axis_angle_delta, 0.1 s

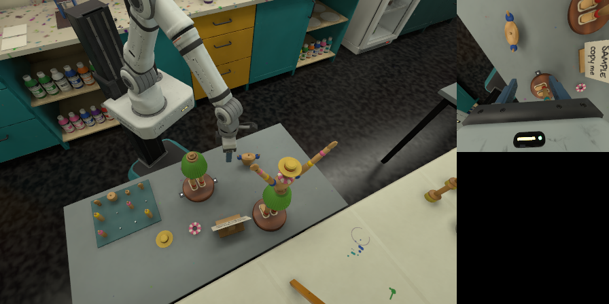R 525 2 918, -1 0 -100, 70 -71 0, 67. Base. Camera 843 -414 1662, -35 46 -82, 79 61 1

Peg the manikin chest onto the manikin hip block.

position: 1.3 4.8 -3.6; rotation: 0.00 0.01 -1.00 1.5
base: 0.0 0.0 0.0
